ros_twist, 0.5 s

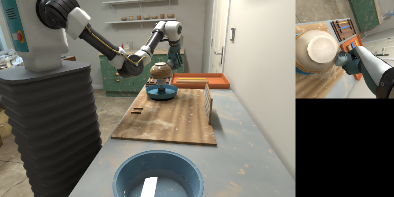R 548 -361 183, 6 -33 -94, 66 72 -21, 0, tips 16 46 121, 22 59 125, 4 56 125, -13 51 122, -28 54 109. Base. Camera -405 -890 412, 73 58 -36, 60 -80 -5

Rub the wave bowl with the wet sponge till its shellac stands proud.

twist: {linear: {x: 0.009, y: 0.035, z: 0.022}, angular: {x: -0.09, y: -0.12, z: 0.23}}
gripper: {position: 0.000}
thumb: {thumb_x: 0.000, thumb_y: 0.000, thumb_z: 0.000}
index: {index_x: 0.000, index_y: 0.000, index_z: 0.000}
middle: {middle_x: 0.000, middle_y: 0.000, middle_z: 0.000}
ring: {ring_x: 0.000, ring_y: 0.000, ring_z: 0.000}
little: {little_x: 0.000, little_y: 0.000, little_z: 0.000}
cmd_vel: {linear: {x: 0.000, y: 0.000}, angular: {z: 0.000}}
